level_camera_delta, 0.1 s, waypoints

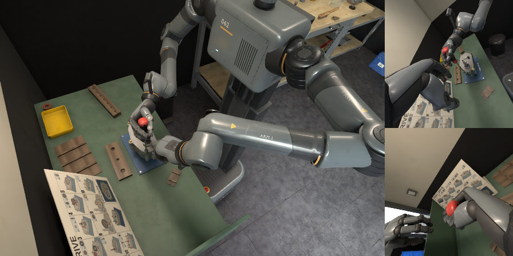R -83 660 422, 45 1 -89, -83 36 -42, 0, tips 16 40 122, 24 50 124, 6 51 123, -14 61 121. L 1 642 327, 0 100 0, 79 1 -62, 58, tips 16 -9 124, 27 -84 125, 6 -84 125, -13 -40 67. Base. Camera 1807, 8 82 57, 99 -10 0

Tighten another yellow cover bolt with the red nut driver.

R486500495499541499500t502509497i500495498m500501500r500498500 L501500500500500500499t500500500i501500500m500500500r500500500 B500500500
